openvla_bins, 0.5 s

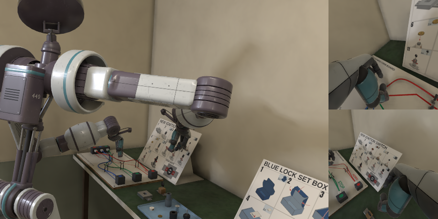R 49 206 1628, -36 90 26, 53 -3 85, 9, tips 24 37 133, 26 79 135, 9 54 93. L -262 281 2016, 9 98 20, 9 19 -98, 9, tips 24 -37 133, 26 -80 135, 9 -54 93. Base. Camera 1481, 6 -98 -17

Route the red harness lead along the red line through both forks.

128 128 128 128 128 128 20 128 128 128 128 128 128 128 128 128 140 110 123 132 155 133 20 128 128 128 128 128 128 128 128 128 128 128 128
